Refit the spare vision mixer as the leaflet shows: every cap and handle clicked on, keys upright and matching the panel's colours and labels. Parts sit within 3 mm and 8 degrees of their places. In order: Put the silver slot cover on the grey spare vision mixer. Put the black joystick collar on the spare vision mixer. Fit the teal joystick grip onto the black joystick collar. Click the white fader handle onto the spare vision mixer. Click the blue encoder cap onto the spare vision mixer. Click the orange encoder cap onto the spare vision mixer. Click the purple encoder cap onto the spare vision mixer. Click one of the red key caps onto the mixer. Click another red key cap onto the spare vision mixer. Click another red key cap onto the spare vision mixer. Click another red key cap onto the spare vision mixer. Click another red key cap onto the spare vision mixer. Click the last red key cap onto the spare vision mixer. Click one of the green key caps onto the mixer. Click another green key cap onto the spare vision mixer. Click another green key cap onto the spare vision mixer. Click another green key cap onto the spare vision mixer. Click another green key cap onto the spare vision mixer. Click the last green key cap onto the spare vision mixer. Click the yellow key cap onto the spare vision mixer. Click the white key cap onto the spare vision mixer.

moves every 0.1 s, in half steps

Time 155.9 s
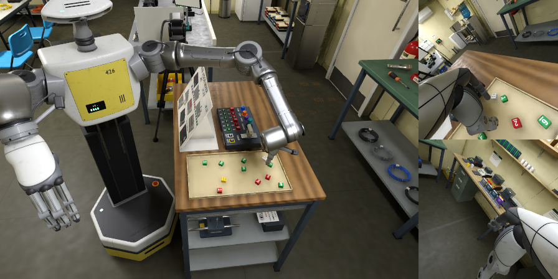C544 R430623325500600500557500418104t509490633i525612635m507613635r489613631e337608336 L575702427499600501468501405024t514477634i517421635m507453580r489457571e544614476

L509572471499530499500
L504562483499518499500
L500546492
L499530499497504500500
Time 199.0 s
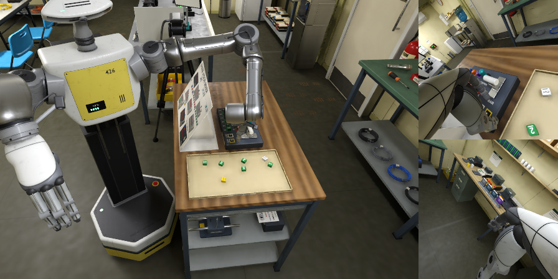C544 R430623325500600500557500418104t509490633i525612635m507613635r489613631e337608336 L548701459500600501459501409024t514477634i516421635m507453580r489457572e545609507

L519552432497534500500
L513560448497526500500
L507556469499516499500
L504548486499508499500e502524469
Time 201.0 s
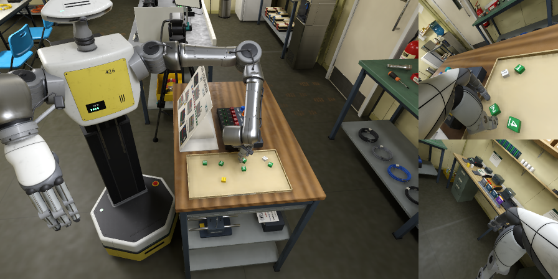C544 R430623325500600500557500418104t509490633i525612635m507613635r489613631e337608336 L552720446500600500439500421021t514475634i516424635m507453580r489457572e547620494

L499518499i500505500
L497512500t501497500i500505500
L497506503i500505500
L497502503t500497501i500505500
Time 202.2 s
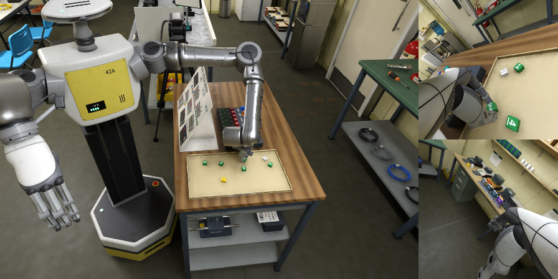C544 R430623325500600500557500418104t509490633i525612635m507613635r489613631e337608336 L552720446500600500440500420005t516466634i518437635m507453577r489457569e547621494

L493450522500482500500t504463483i506536480m500500497r500500497
L489442539500466500500t504463483i506535481m500500497r500500497
L485442556501452499500t504463483i507535481m500500497r500500497
L484450566501444499500t504463483m500500497r500499497
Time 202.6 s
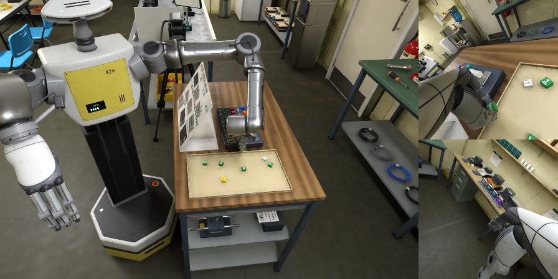C544 R430623325500600500557500418104t509490633i525612635m507613635r489613631e337608336 L550708455501600500464500407005t516466634i518437635m507452574r489456565e546615501

L482460570503442500500t504463483m500500497r500499497
L482468573501440501500t505463483m500500497r500499497
L483474574501438501500t505463483m500500497r500499497
L483478574503436503500t505463483m500500497
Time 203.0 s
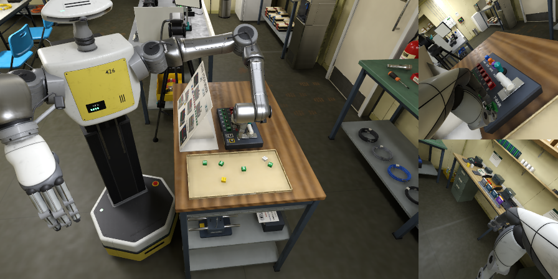C544 R430623325500600500557500418104t509490633i525612635m507613635r489613631e337608336 L546702470501600500507500400005t516466634i517437635m507452570r489455561e544611515

L482482573503436503500t505463483m500499497r500499499
L482486573501438501500t505463483r500499499
L482488575501438501500t505463483
L482492575503436503500t505463483
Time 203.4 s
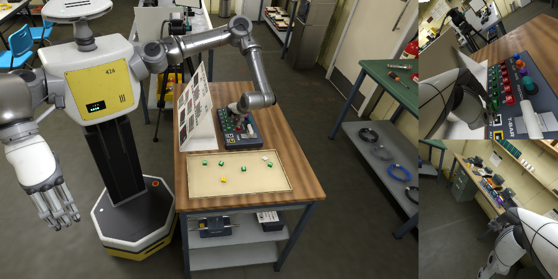C544 R430623325500600500557500418104t509490633i525612635m507613635r489613631e337609336 L542699486500600502551502414006t516466634i517437635m507451568r489454560e539607529

L482494575503438503500t505463483
L482496575501438501500t505463483
L480500574501438501500t505463483
L480502574501438501500t505463483
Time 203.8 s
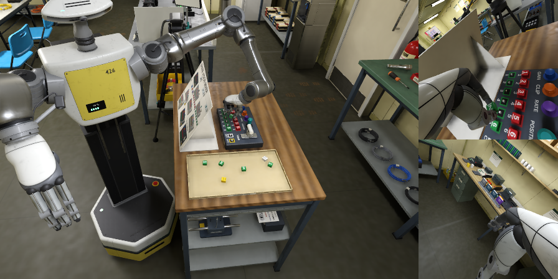C544 R430623325500600500557500418104t509490633i525612635m507613635r489613631e337609336 L538699501498600502584503445006t516466634i517437635m507451568r489454560e532602542

L482506573499438501500t505463483
L482510573499438501500t505463483
L482514573500438503500t505463483
L482520567499444501500t505463483
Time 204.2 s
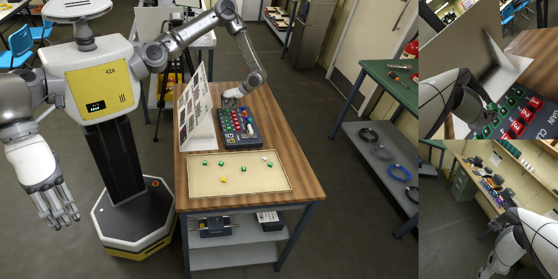C544 R430623325500600500557500418104t509490633i525612635m507613635r489613631e337609336 L534702516495600501599505488006t516466634i517437635m507451568r489454560e523595552

L484526560500452500500t505463483e474488525
L487530546500464500500t505463483
L491530529500474500500t505463483
L493526517500486500500t505463483
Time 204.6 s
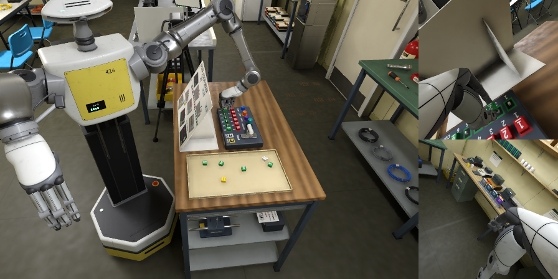C544 R430623325500600500557500418104t509490633i525612635m507613635r489613631e337609336 L532709525495600500599505513006t516466634i517437635m507451568r489454560e520594555

L495518507t505463483
L496508504499500499500t505463483
Lt505463483
Lt505463483
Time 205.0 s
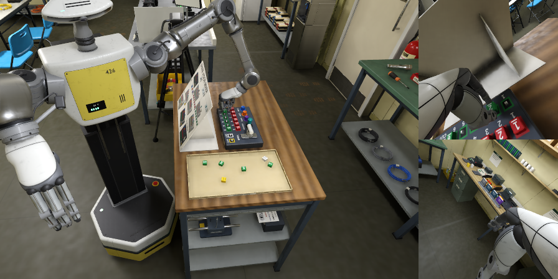C544 R430623325500600500557500418104t509490633i525612635m507613635r489613631e337609336 L532711525495600500599505513006t516466634i517437635m507451568r489454560e520594555

Lt505463483
Lt505463483
Lt505463483
L499498499t505463483
Lt505463483
Lt505463483
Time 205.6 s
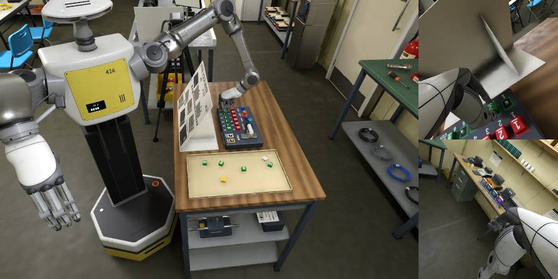C544 R430623325500600500557500418104t509490633i525612635m507613635r489613631e337609336 L532711525495600500599505513006t516466634i517437635m507451568r489454560e520594555

L497498500t505463483
Lt505463483
Lt505463483
L497500500500498500500t505463483
L496502498501496499500t505463483
L493504498501496499500t505463483
L494504500t505463483
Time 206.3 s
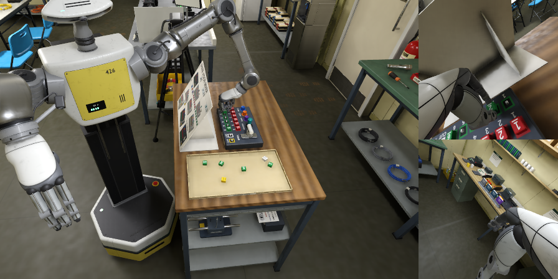C544 R430623325500600500557500418104t509490633i525612635m507613635r489613631e337609336 L532712524496600500599504515006t516466634i517437635m507451568r489454560e521595555

L497506500t505463483
L499512501t505463483
L496514501t505463483
L496516501t505463483
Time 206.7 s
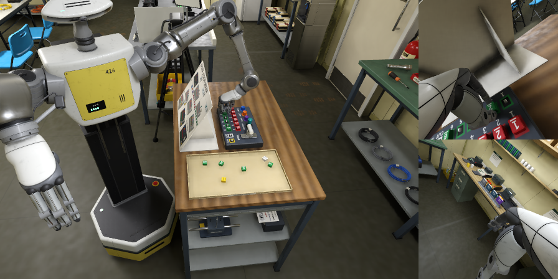C544 R430623325500600500557500418104t509490633i525612635m507613635r489613631e337609336 L532714524496600500599504515006t516466634i517437635m507451568r489454560e522596554

L497512500t505463483
L496512501t504463483
L499508501t504463483
L499504501t504463483
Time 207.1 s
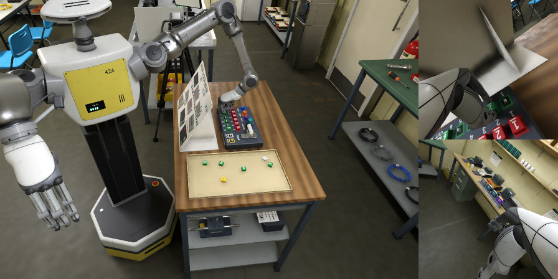C544 R429623325500600500557500418104t509490633i525612635m507613635r489613631e337609336 L532714524497600500599503515006t516466634i517437635m507451568r489454560e522596554

L499498501t504463483
L496490501t504464484
L497490500t504464484
L497494500t504463483
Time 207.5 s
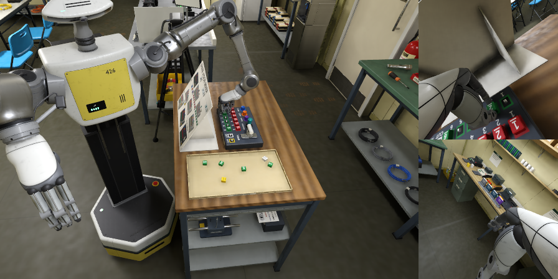C544 R430623325500600500557500418104t509490633i525612635m507613635r489613631e337609336 L532714524496600500599504515006t516466634i517437635m507451568r489454560e522596554

L497496500t504463483
Lt504463484
Lt504463483
Lt504463483
Lt504463483
Lt502480494i503519493
L497498500t500500501i500501500
Lt500501500i500499500
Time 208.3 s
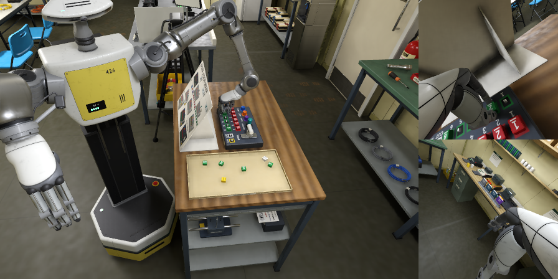C544 R430623325500600500557500418104t509490633i525612635m507613635r489613631e337609336 L532714524496600500599504515007t516467634i517436636m507451568r489454560e522596554

L497496500
Lt500500499i500500499
L497496500t500500499i500500499
L497492500t499504499i499495499m500500501r500500501
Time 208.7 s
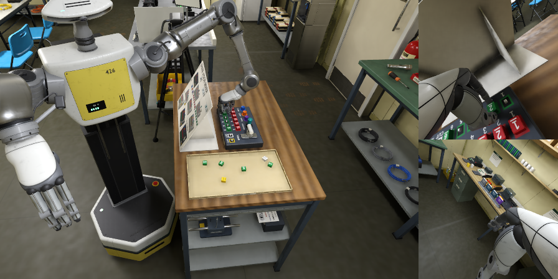C544 R430623325500600500557500418104t509490633i525612635m507613635r489613631e337609336 L532714524496600500599504515010t515469634i517434635m507451568r489454560e522596554

L497484503t499507500i499490500m500500502r500502505
L499480501t498509500i499488500m500502508r500501506
L499480499t499506501m500501505r500501506
L503474489i500496500m500501508r500501506
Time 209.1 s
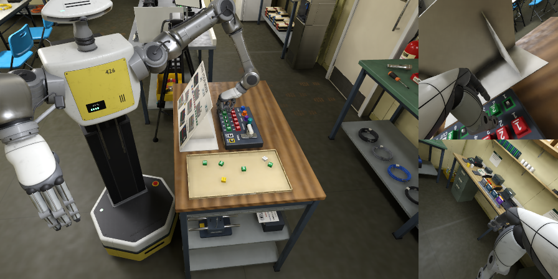C544 R430623325500600500557500418104t509490633i525612635m507613635r489613631e337609336 L532710524496600500599504515023t514477634i516422635m507453574r489455566e520594555

L511466474m499500506
L522462453499502499500t500499500r500501503
L532464431
L535468416501504499500m500500501r500500501
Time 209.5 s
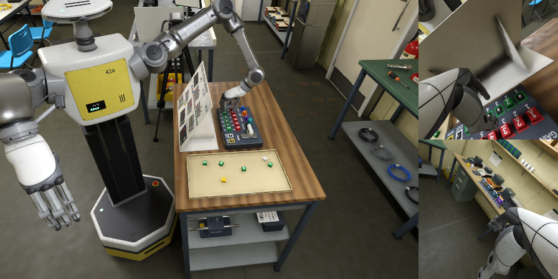C544 R430623325500600500557500418104t509490633i525612635m507613635r489613631e337609336 L537703515497600500599503514024t514477634i516421635m506453579r489457571e521594554

L534472408
L527478401500504500500
L520484399499504499500
L507488397499504499500
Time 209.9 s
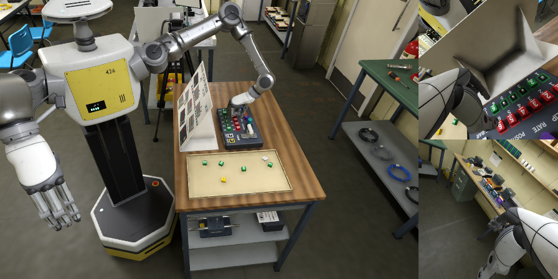C544 R430623325500600500557500418104t509490633i525612635m507613635r489613631e337609336 L544699494497600500599503511024t514477634i516421635m507453580r489456571e529600546

L494492398499506499500e539526444
L480496400499506499500
L469498399499504499500
L453506405499504499500
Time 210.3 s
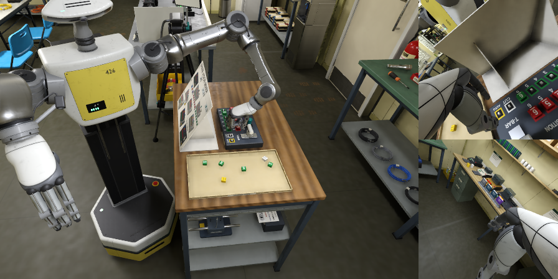C544 R430623325500600500557500418104t509490633i525612635m507613635r489613631e337609336 L542698472498600501600502508024t514477634i516421635m507453580r489456571e537605535

L441510413499506499500
L431514422499506499500
L422518430499504499500
L418524439499504499500
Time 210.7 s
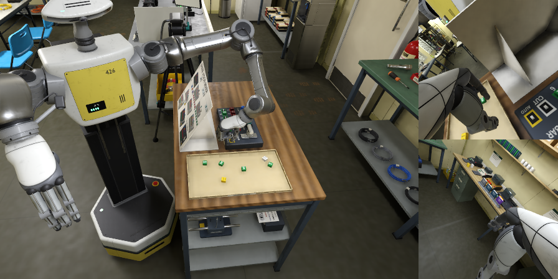C544 R430623325500600500557500418104t509490633i525612635m507613635r489613631e337609336 L528702455499600501600501504024t514477634i516421635m507453580r489456571e542610524

L415530444
L418534453497502500500
L427540463497502500500e513528448
L443542476497502500500e510526454
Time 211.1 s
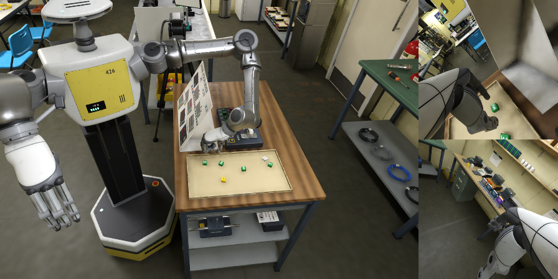C544 R430623325500600500557500418104t509490633i525612635m507613635r489613631e337608336 L512709444500600501600500502024t514477634i516421635m507453580r489456571e545617513

L460542485
L476534494
L489524499
L496514501
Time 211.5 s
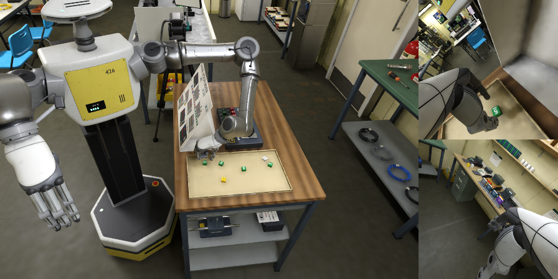C544 R430623325500600500557500418104t509490633i525612635m507613635r489613631e337608336 L506717441500600500600500501024t514477634i516421635m507453580r489456571e546621507

hold
hold
hold
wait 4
L498506504500502500500t501496500i500502501
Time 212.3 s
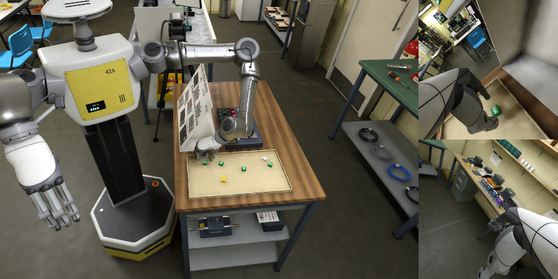C544 R430623325500600500557500418104t509490633i525612635m507613635r489613631e337608336 L506718441500600500600500501024t514477634i516421635m507453580r489456571e546622507

L498516504t501494500i500504501
L500520503501502499500i500505500
L499518501t501495500i500507500
L499514501t501496500i500507500
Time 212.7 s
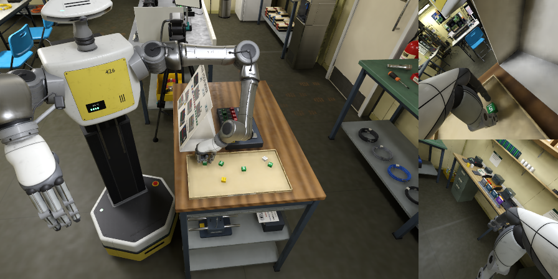C544 R430623325500600500557500418104t509490633i525612635m507613635r489613631e337608336 L506722441500600501600500500014t515470634i516427636m507453580r489456571e546624506

L499508501t501496500i500506500
Lt500496500i500507500
Lt501496500i501507500
Lt501496500i501507500
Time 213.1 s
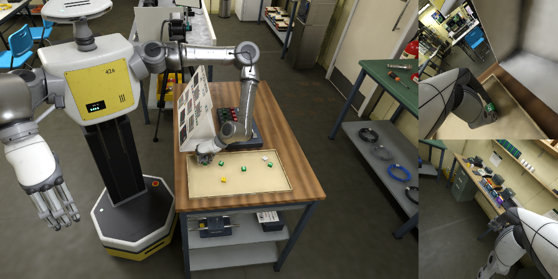C544 R430623325500600500557500418104t509490633i525612635m507613635r489613631e337608336 L507723442500600501600500500007t516467635i517433636m507453580r489456571e546625505

Lt500493498i501508497
Lt502479492i503521491m500500497r500500497
L499498501t504466485i506532483
L499490501t505463483i507535482m500500496r500500497
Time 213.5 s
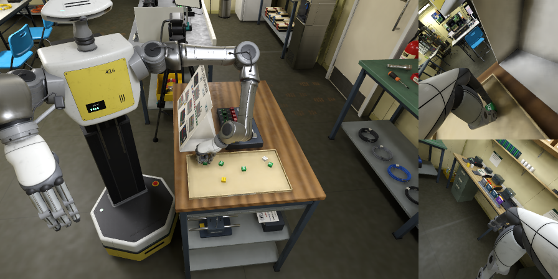C544 R430623325500600500557500418104t509490633i525612635m507613635r489613631e337608336 L507723442500600501600500500005t516465634i517436635m507453577r489456569e546625506

L501478501t504463483m500500497r500500497
L514462504t504463483m500500497r500500497
L529450506t505464483m500500497r500500497
L555442510500498500500t505464483m500500497r500499497
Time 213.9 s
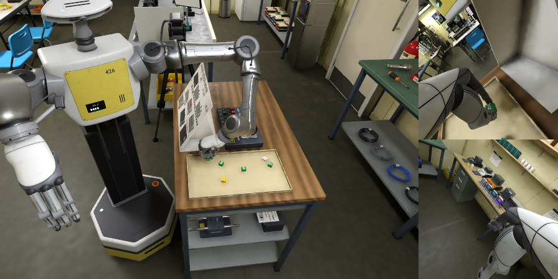C544 R430623325500600500557500418104t509490633i525612635m507613635r489613631e337608336 L511714442500600500600500500005t516465634i517436635m507453574r489456565e546620509

L577442517500496500500t505464483m500500497r500499497
L591448526500496503500t504464484m500500497r500499497
L596454535500496503500t504464484m500500497
L594462548501494501500t504464483m500500497r500499498
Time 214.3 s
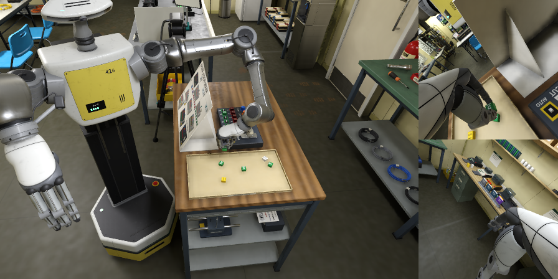C544 R430623325500600500557500418104t509490633i525612635m507613635r489613631e337608336 L533703450498600500600502504005t516465634i517436635m507452570r489455561e543613520

L589470560501494501500t505464483m500499497
L573476579501494501500t505464483r500498499
L554484594501494501500t505464483
L529494605501494499500t505464483
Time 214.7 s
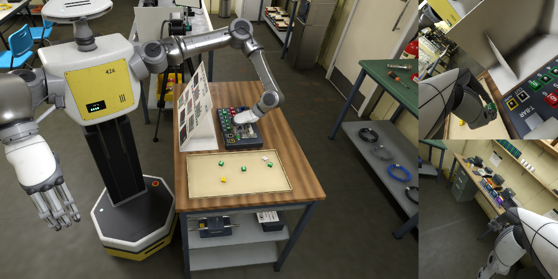C544 R430623325500600500557500418104t509490633i525612635m507613635r489613631e337608336 L545699466496600499600504508005t516465634i517436635m507452568r489453560e540610529

L508500611500494500500t505464483
L487508611501494501500t505464483
L471516606501496501500t505464483
L463524594501496501500t505464483
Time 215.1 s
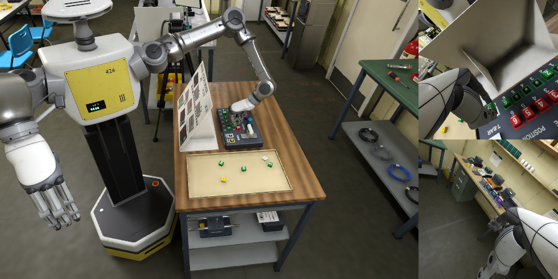C544 R430623325500600500557500418104t509490633i525612635m507613635r489613631e337608336 L541702489496600499599504512005t516465634i517435635m507452568r489453560e532603543

L463528579t505464483
L470530559501498501500t505464483
L476530540t505464483
L486524520t505464483
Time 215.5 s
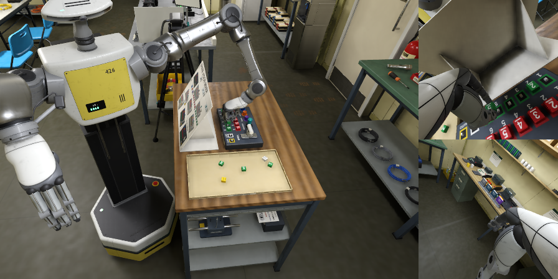C544 R430623325500600500557500418104t509490633i525612635m507613635r489613631e337608336 L536709500495600500599505513005t516465634i517435635m507451568r489453560e528600548

L492518509t505464483
L497508503t505464483
Lt505464483
Lt505464483
Lt505464483
Lt505464484
